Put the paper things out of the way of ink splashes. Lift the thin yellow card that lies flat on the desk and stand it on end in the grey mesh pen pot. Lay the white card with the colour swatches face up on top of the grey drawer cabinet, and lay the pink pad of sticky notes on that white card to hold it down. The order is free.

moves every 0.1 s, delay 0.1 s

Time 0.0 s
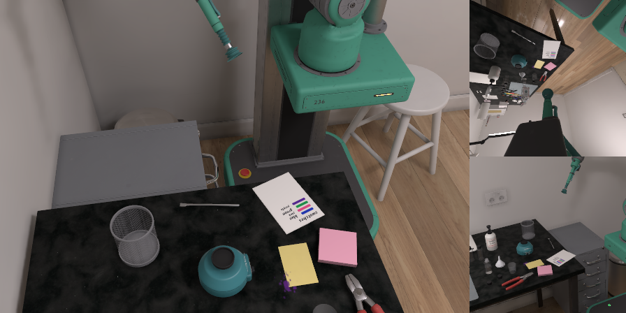C548 R499622420551566444572502569040e545536492

hold
R502504499501500502500
R505512497502499505500
R509520495503499508500
R511528494505499511500
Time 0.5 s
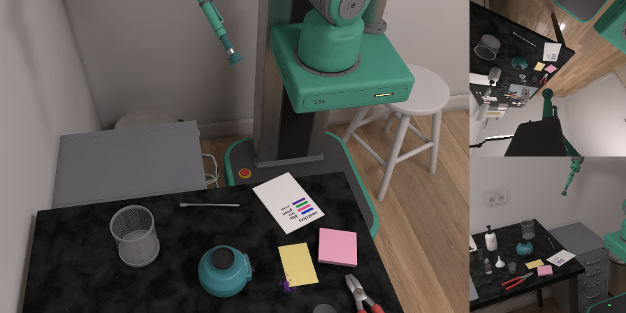C548 R501625419548569446572505570040e546536493

R514534493506499515500
R516539492506499517500
R517541492505498518500
R517542492505498518500
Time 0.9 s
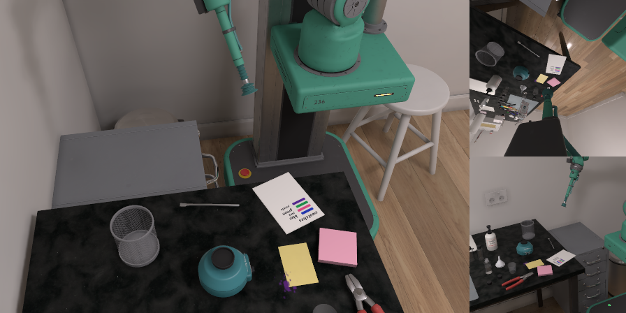C548 R507641416532582453568514572040e555536495

R516542492505498518500
R516543491504498518500
R517544491503498517500
R518544492503498516500
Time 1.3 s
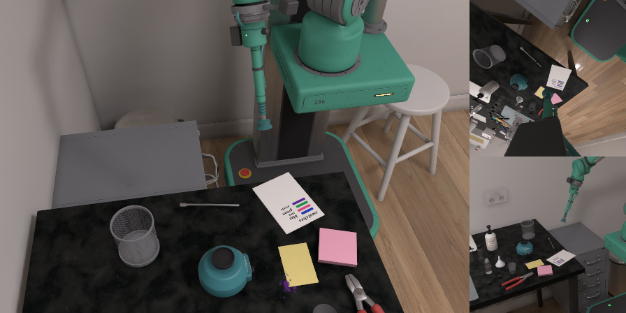C548 R515660412510591460560526576040e562537500

R517542492502497515500
R516539492502497513500
R515536493501497510500
R514532493500497507500
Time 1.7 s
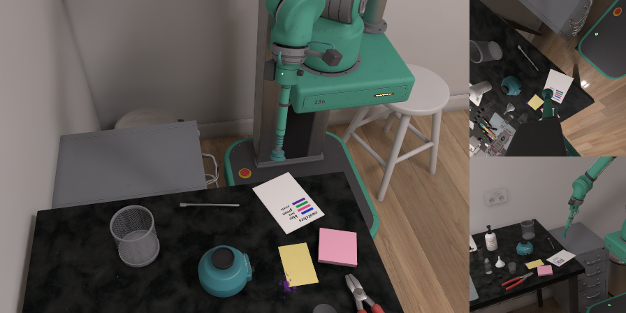C548 R522679409493593464550535579040e559539497

R514529494500497505500
R513525495500497503500
R512521496500497501500
R508513498500498500500
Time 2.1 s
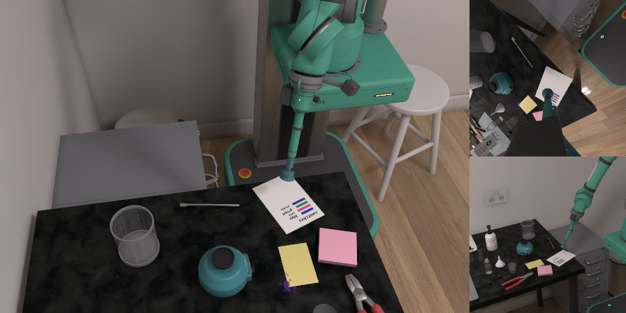C548 R528691406488593464543537582040e555540486

R504504499500499500500
hold
hold
R500501499
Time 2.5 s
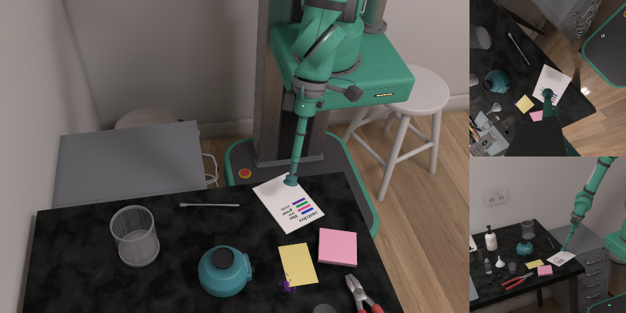C548 R530693406488593464542537583040e554541483

R499510498502500499500
R499519496505500499500
R499525493506500498500
R499527493506500498500
